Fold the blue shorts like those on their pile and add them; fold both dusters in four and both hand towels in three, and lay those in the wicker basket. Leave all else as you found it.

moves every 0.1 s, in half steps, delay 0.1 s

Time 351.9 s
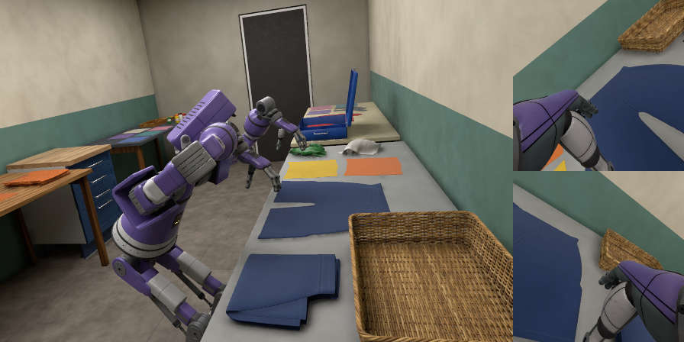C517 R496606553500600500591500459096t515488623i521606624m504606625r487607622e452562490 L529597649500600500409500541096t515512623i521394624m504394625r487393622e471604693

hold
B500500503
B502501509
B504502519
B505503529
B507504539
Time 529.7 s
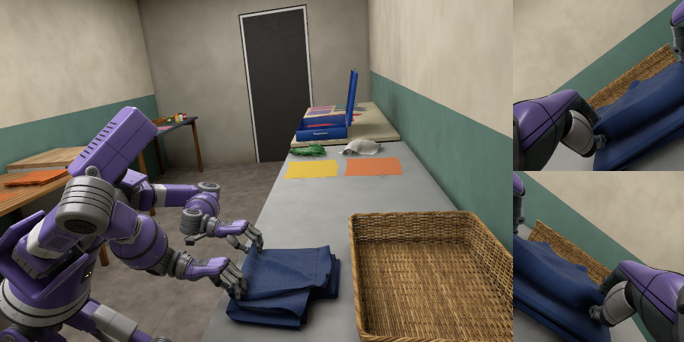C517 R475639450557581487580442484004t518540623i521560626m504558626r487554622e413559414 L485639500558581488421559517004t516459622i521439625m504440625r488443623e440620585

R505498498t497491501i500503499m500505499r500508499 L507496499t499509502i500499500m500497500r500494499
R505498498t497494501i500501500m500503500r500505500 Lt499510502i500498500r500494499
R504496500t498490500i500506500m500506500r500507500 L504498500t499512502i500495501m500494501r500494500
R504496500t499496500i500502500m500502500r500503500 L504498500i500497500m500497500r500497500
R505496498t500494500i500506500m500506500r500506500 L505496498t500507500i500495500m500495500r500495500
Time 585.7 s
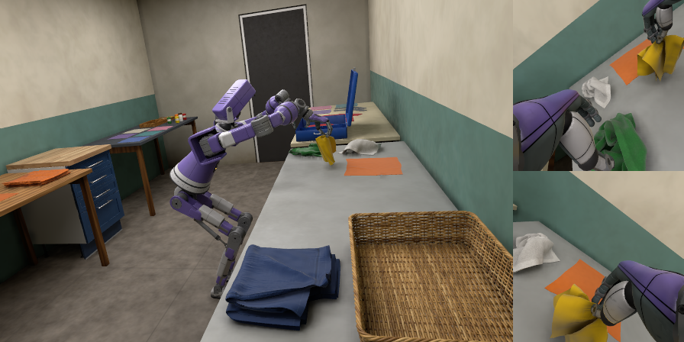C517 R585610751519598496596481480000t517544622i521558625m504558624r487555621e499579704 L559605823500600500402500520059t515490625i521416625m504416625r487415622e499598879

R483538499499500497500
R480532495500500496500
R477530494500500496500e492506474
R474526490498500495500
R472524489498500495500
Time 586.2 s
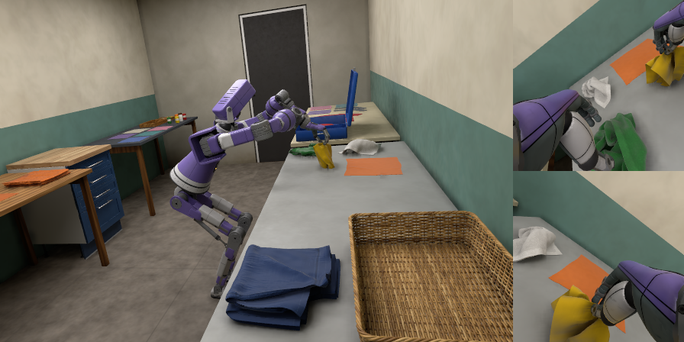C517 R580619750522597496595477480000t517544622i521558625m504558624r487555621e498582697 L559605823500600500402500520059t515490625i521416625m504416625r487415622e499598879

R469524486500500496500
R466522482500500496500
R464522483498500495500
R465524484498500495500
R467524485500500496500
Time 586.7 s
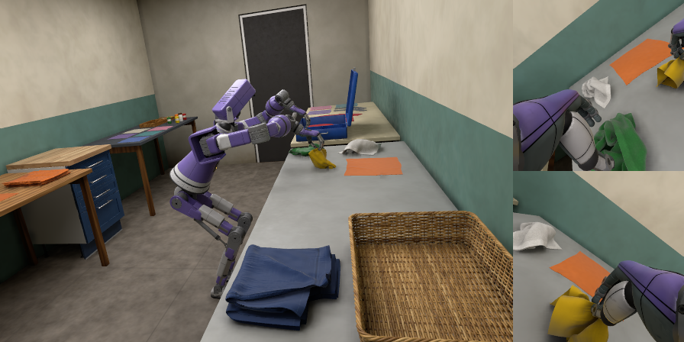C517 R572625746527596494594472481000t517544622i521558625m504558624r487555621e494584689 L559605823500600500402500520059t515490625i521416625m504416625r487415622e499598879

R467524485500500496500
R469524486498500495500
R471524487
R471526487499500497500
R471526487499502497500
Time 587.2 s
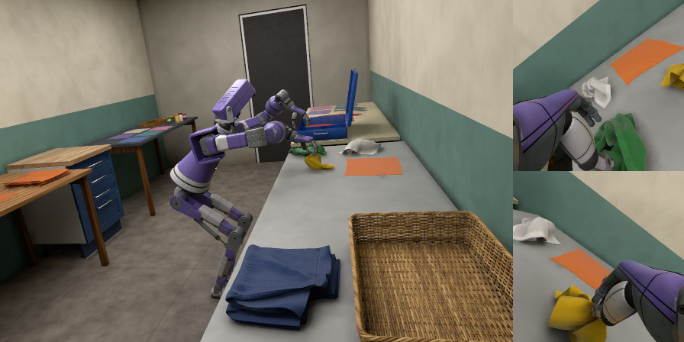C517 R564632742532595494593468481000t517544622i521558625m504558624r487555621e491588682 L559605823500600500402500520059t515490625i521416625m504416625r487415622e499598879

R469526486498502495500
R471524487498500495500
R471526487
R470524488499500497500
R468524488500500496500
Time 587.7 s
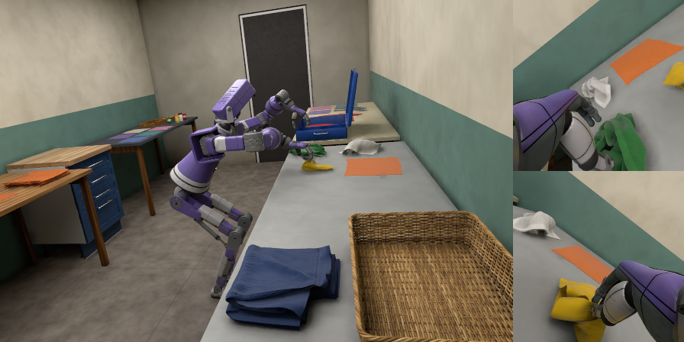C517 R556638738535593493591464481000t517544622i521558625m504558624r487555621e487592677 L559605823500600500402500520059t515490625i521416625m504416625r487415622e499598879

R468524488500500496500
R468524488499500497500
R470522488499500497500
R474520490
R479516493498500499500
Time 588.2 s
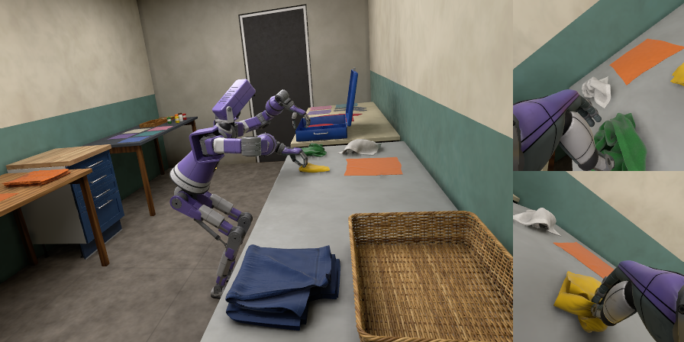C517 R548644735539592492590461482000t517544622i521558625m504558624r487555621e484596672 L559605823500600500402500520059t515490625i521416625m504416625r487415622e499598879

R486510496499500497500
R490506498
hold
R498502499
hold
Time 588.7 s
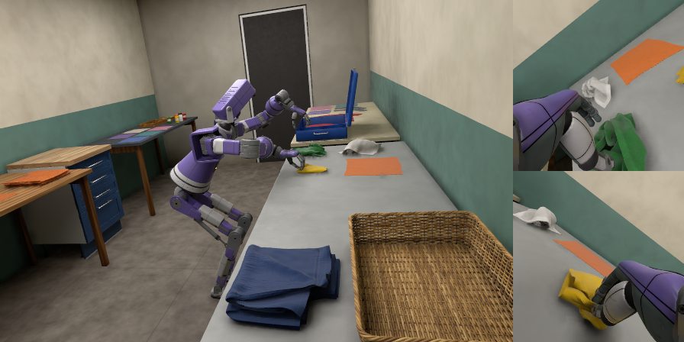C517 R544647734540591492589459482000t517544622i521559625m504558624r487555621e482597671 L559605823500600500402500520059t515490625i521416625m504416625r487415622e499598879

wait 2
R503500499t500509497
R504500500t500508497i500493498
R505498498t500504499i500495499m500498500r500501500
R505498498t499495501i500499500m500501501r500504500
R505498498t498488502i500504500m500504501r500508500
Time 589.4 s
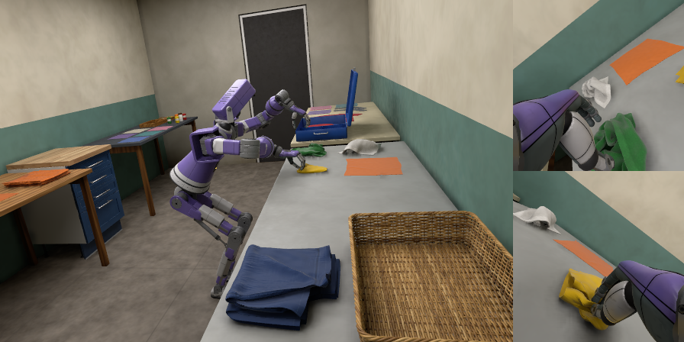C517 R545647734540591492589459482000t517544622i521559625m504558625r487555621e482597671 L559605823500600500402500520059t515490625i521416625m504416625r487415622e499598879

R504498500i500502500m500502500r500505500
R506498501t499485501i500507500m500506500r500507500
R506498501t500491501i500502500m500502500r500502500
R504498500t500487500i500507500m500507500r500507500
R504498500t500492500i500503500m500503500r500503500
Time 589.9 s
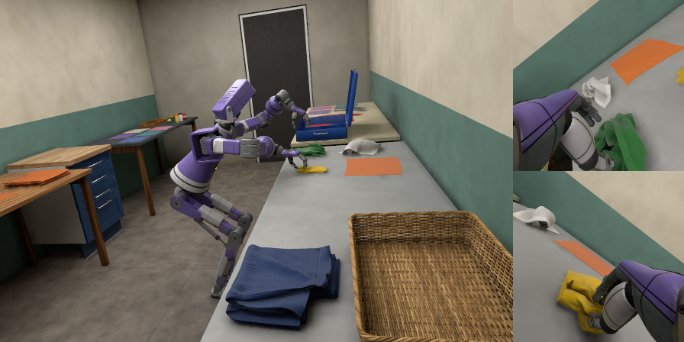C517 R547646734540591492589459482020t515528624i521564625m504564625r487564621e483597671 L559605823500600500402500520059t515490625i521416625m504416625r487415622e499598879

R505498498t500488500i500507500m500507500r500507500
R505498498t500493500i500503500m500503500r500503500
R505498498t500490500i500507500m500507500r500507500
R504498500t501494500i500504500m500504500r500504500
R504498500t501492499i500506500m500507500r500506500
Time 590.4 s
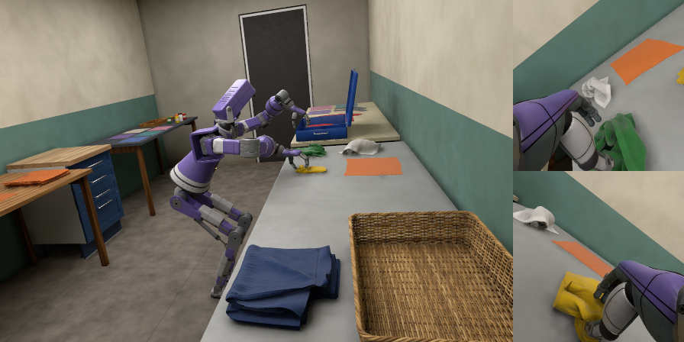C517 R548645733540591492589459482041t515516624i521572625m504572625r487573621e483597671 L559605823500600500402500520059t515490625i521416625m504416625r487415622e499598879

R503498499m500504500e500490500
R498498499t500496500i500503500m500503500r500503500
R490498502t500497500i500504500m500503500r500504500
R476498504t500499501
R468494507t500499500i500503500m500503500r500503500
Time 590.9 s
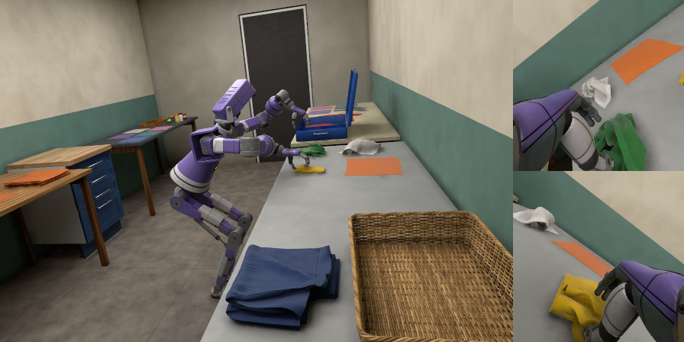C517 R547645733540591492589459482053t515510624i521578625m504578625r487579621e483595671 L559605823500600500402500520059t515490625i521416625m504416625r487415622e499598879

R473490505499500506500t500500501m500502500r500502500
R482484501501498512500t500501500r500501500
R489476495502496519500t500503500
R495470487504496524500t500504500
R498462479505494527500t500505500i500498500m500499500r500495500
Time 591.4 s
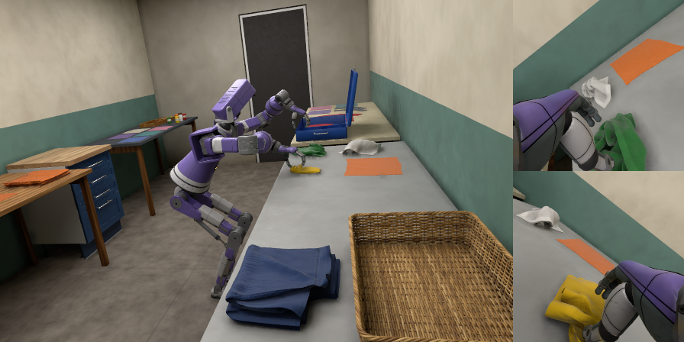C517 R541641733531595493593469483054t515511624i521580625m504580625r487581621e481592669 L559605823500600500402500520059t515490625i521416625m504416625r487415622e499598879

R498458475505494527500t499502500i500499500r500499500
R496450470505494527500
R495446467504494526500
R495450467503496521500
R496458474503496517500
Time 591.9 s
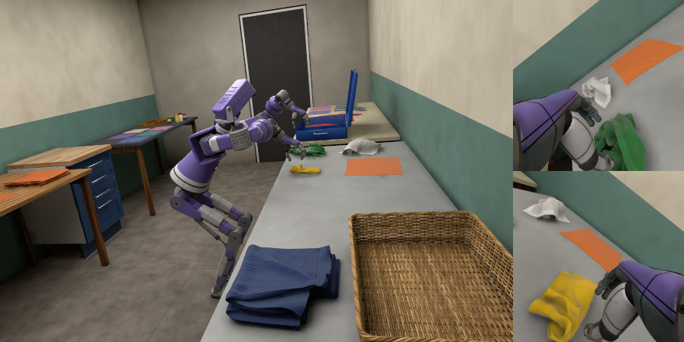C517 R540629726508600498599492487050t515514624i521579625m504579625r487580621e473584664 L559605823500600500402500520059t515490625i521416625m504416625r487415622e499598879

R498470481503498512500
R499482488500498509500
R499492493
hold
hold
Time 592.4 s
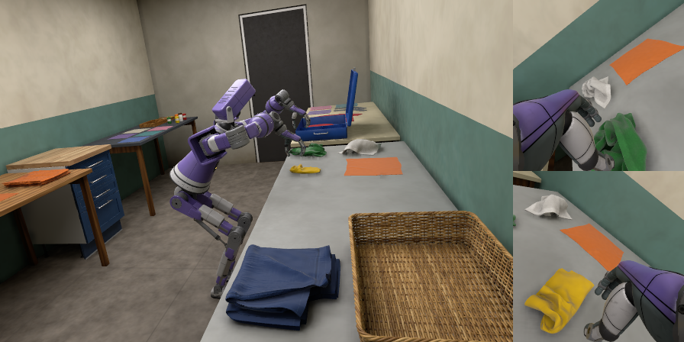C517 R539623722499600500599500489050t515514624i521579625m504579625r487580621e470581663 L559605823500600500402500520059t515490625i521416625m504416625r487415622e499598879

hold
R502500501 L500502496
R504500500 L501502489
R505500498502498501500 L501504478499502502500
R508502497503496499500 L501506470t500499500r500501500
R511502496501494498500 L500508461i500501500
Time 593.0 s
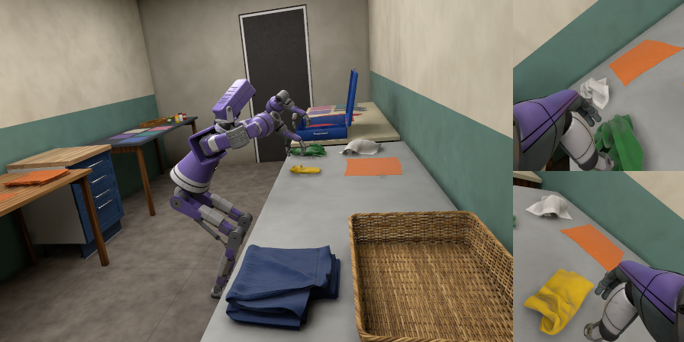C517 R540623722499600500599501490050t515514624i521579625m504579625r487580621e470581663 L559606820500600500402500521059t515490625i521416625m504416625r487415622e500598878

R514502498501494498500 L502510453498502499500i500500499
R514502498503494499500 L502512448498504499500t500495500i500503500m500501500
R514504498503494499500 L500514447t500499500i500501500r500501500
R515504496503494499500 L502514448497502501500t500496500i500503500
R515504496501492498500 L502514448497502501500t500501500i500501500r500501500
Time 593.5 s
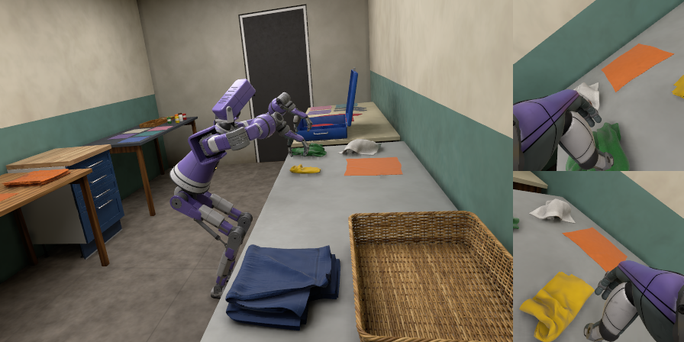C517 R543624722500600502600500495050t515514624i521579625m504579625r487580621e470582663 L560609807500600499403500523055t515487625i521418625m504417625r487417622e506599872

R516504499501492498500e500500500 L502514448498504499500m500501500r500501500
R514506498502494501500e503498499 L501514450t500501500m500502500r500501500e522504471
R516506499502494501500 L502516448497502501500r500501500e520502470
R516506499501494498500 L504516449497502501500i500501500r500501500e520502470
R516506499501494498500 L504520449497504501500r500501500
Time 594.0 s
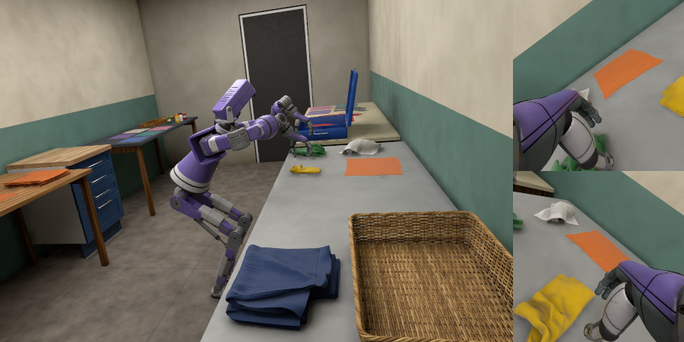C517 R547625721500600503600500502050t515514624i521579625m504579625r487580621e471583663 L560613793499600497403500525054t515488625i521419625m504419625r487418622e512601864

R517508497503492499500 L503520451r500502500
R516506499503492499500 L503518451498502499500t500495500i500502500m500501500r500501500
R516508499503494499500 L503518451498502499500t500498500i500501500m500502500r500501500
R516508499503494499500 L503520451497504501500t500497500i500502500m500501500r500501500
R517508497501494498500t500501500 L504520449t500500499i500501500m500502500r500502500
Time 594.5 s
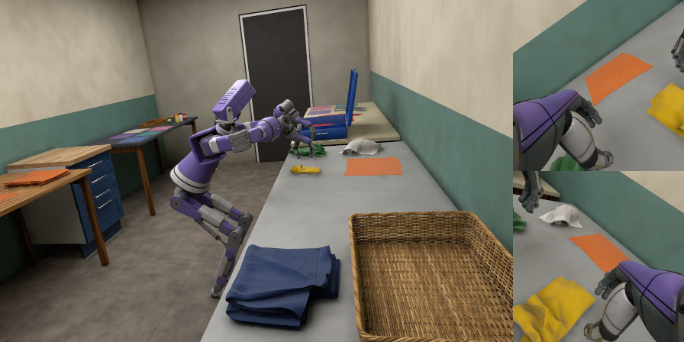C517 R552627721501600505600499508050t515514624i521579625m504579625r487580621e472585663 L561618780499600496404500527050t515485625i521421625m504420625r487419622e518603855

R518508499501492498500 L505520450498502499500t500501500m500501500
R518508499503492499500t500500501r500499500 L505520450498502499500t499500500i500501500m500502500
R520508500503494499500t500501500m500499500 L505522450498502499500t500496500i500502500m500501500r500501500
R522508499503494499500 L505522445496502498500t500498500m500502500r500502500
R522512499501494498500t501506500i500497500m500499500 L507524442496502498500t500496500i500502500m500501500e509506460
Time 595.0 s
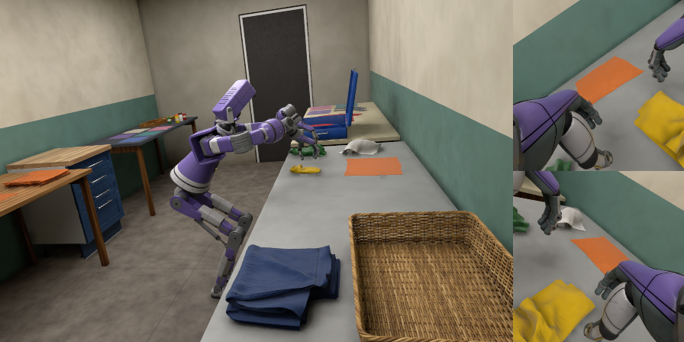C517 R557629721502600507599497515049t515515624i521579625m504579625r487579621e475588665 L563624765499600494405501530045t515483624i521423625m504422625r488422622e522606843

R523512502502494496500t500501500i500499500m500499500r500499500 L506524443496504498500t500499500m500502500r500502500
R523514502503494497500t500504500i500498500m500498500 L505524445t500497500i500502500m500501500
R521516503503494499500t500499500m500499500 L505528450497502501500t500501500i500501500m500502500r500501500
R519516502503494499500t500499500 L506528452497502501500t500501500r500501500
R517516501501494498500r500499500 L506530459496502498500t499500500i500501500r500502500
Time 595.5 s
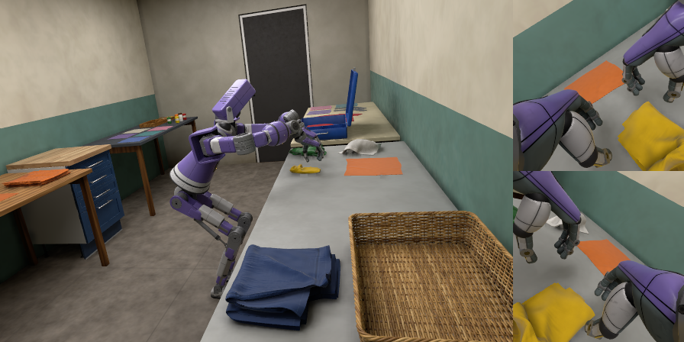C517 R563633721503600509598496520044t515518624i521577625m504577625r487578621e477590666 L564630752498600492405501532042t515481624i521425625m504424625r488424622e524608834

R514520502501494498500 L503532469496502498500t500496500i500502500
R510524502503494499500 L502536477496502498500t500499500i500501500
R507532503503496499500 L501540483498502499500
R505538502 L501544487
R504540502 L502542492
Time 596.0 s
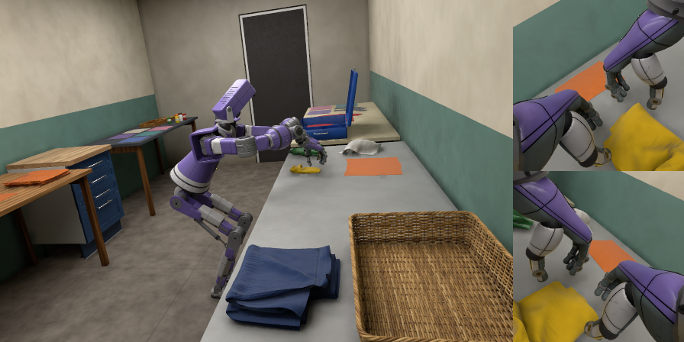C517 R566639722503599510597495524045t515517624i521577625m504577625r487577621e479594667 L565639745499599490406503534040t515480624i521426625m504425625r488425622e524613829

R502538501 L502536496
R500528500 L501526498e498506504
R499518502 L501516498
L500506500
hold
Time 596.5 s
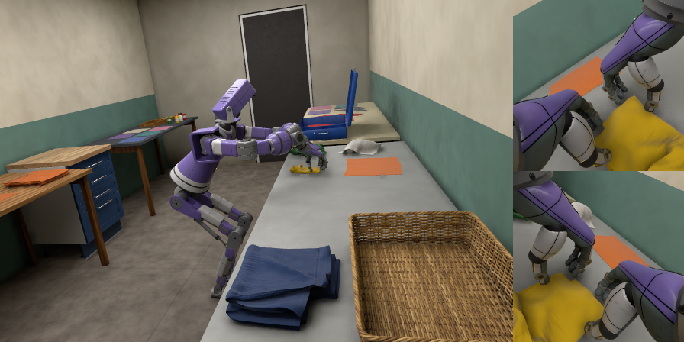C517 R566647722503599510597494524045t515517624i521577625m504577625r487577621e479598668 L566647744499599490406503534040t515481624i521426625m504425625r488425622e523617829

hold
R500500500
R500502500 L500500500
R500504500 L500502500
R500504500 L500504500
R500504500 L500506500
R500504500 L500506500
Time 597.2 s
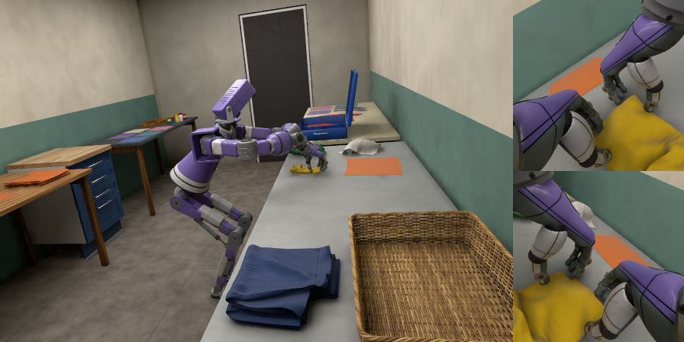C517 R566647722503599510597494524045t515517624i521577625m504577625r487577621e479598668 L565647744499599490406503534040t515481624i521426625m504425625r488425622e523617829

R500506500 L500506500
L501504498
R502504501 L501504498
R502504501 L498504499
R499506502 L500506500
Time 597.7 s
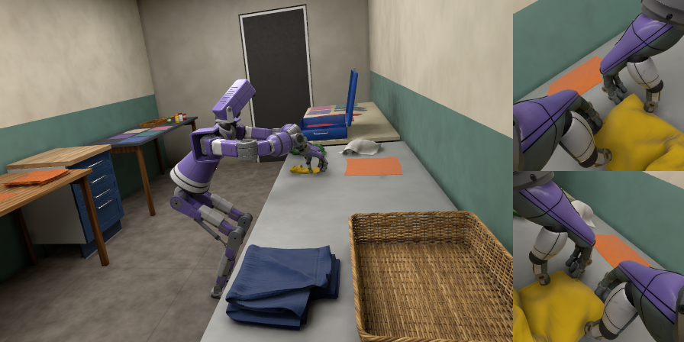C517 R566648722503599510597494524045t515517624i521577625m504577625r487577621e479599668 L566649744499599490406503534040t515481624i521426625m504425625r488425622e523618829

R499506502 L500506500
R500504500
R500504500 L500506500
R500504500
R500506500 L500504500
hold
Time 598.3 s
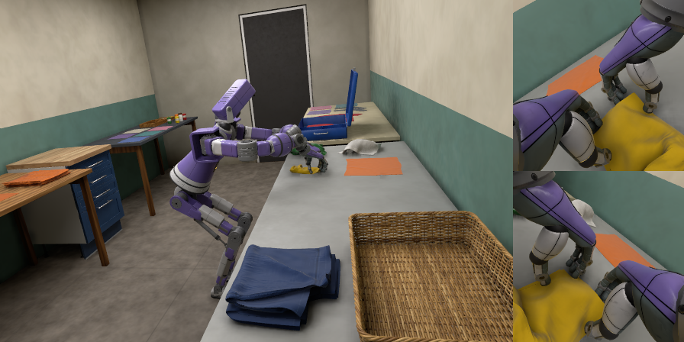C517 R566649722503599510597494524045t515517624i521577625m504577625r487577621e479599668 L565649744499599490406503534040t515480624i521426625m504425625r488425622e523618829

hold
hold
hold
hold
hold
Lt500501500
hold
hold
hold
Lt501501501
hold
hold
hold
L500506500t501502500
Rt500500501
hold
hold
hold
hold
Rt500499500 Lt500502500
hold
Rt500499499
hold
hold
hold
hold
hold
Lt500503501
Rt500500501
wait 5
Lt501502500
hold
hold
Rt500502500i500498500m500497500r500498500 Lt500499500i500502500m500502500r500502500
R498506499t500506499m500499500r500494500 L498506499t500496499m500501500r500505500
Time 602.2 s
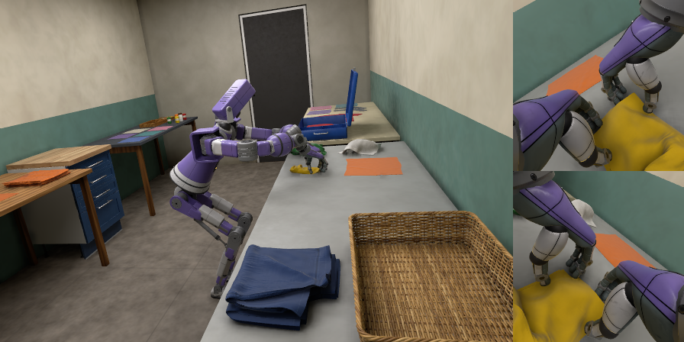C517 R566649723503599510597495524045t515517625i521577625m504577625r487577621e480599668 L565649744499599490406503534040t515481625i521426625m504425625r488425622e523618829

R496506498t501511498i500495499m500497499 L497506501t501490498i500505499m500502499r500505500
R496504498t501516497i500492499m500496499 L497506503t501485497i500507499m500503499r500504500
R496504498r500497500 L497504503t501487498
R496504498t500509499i500494500m500496500r500497500 L496504500t500491498i500505499m500503500r500502500
R495502498t500506499i500495500m500496500r500496500 L496502500t500495499i500504499m500504500r500503500
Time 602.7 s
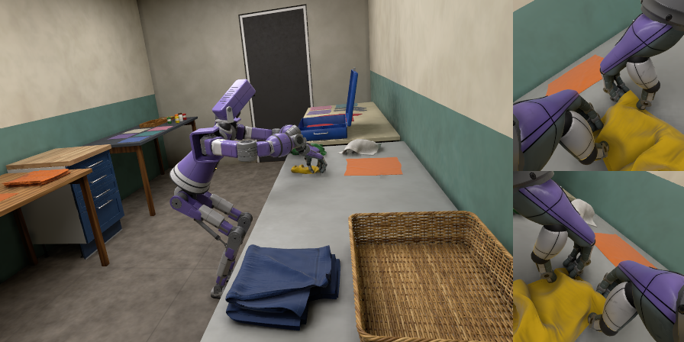C517 R565650722503599510597495524024t516531622i521569624m504572624r487571621e479599667 L565650744499599490406503534022t516468622i521433624m504429624r488431622e523619829

R495502498t500505499m500496499r500496500 L495502502t500496499i500504499m500504500r500504500
R495504498t500505499i500496499m500495499r500496500 L497504503i500503500m500504500
R496504500i499496499m500496500r500496500 L497504501t500497500i500503500r500503500
R496504500m500497500r500497500 L496504500t500497500i500503500m500503500
R495504498t500502500i500497500m500498501r500497500 L495504502t500497500i500503500m500503500r500502500
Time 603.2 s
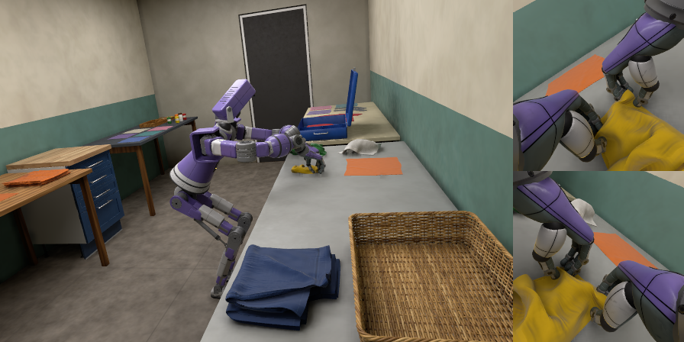C517 R564650722503599510597494524010t516539621i521563624m504566624r487565621e478599666 L564650744499599489406503533012t516462621i521438624m504433625r488435622e522619830

R495506498t500503500i500497500m500497500 L495504502t500497500i500503500m500504500r500502500
R495506498r500498500 Lt500497499i500504499m500504499r500503500
R494506499t500503499i500497499m500497500r500497500 L496506500r500503500
R494506499t500503499i500497499m500497500 L495506502t500497499i500504499m500504499r500503500
R495506498r500498500 L495504502t500497500
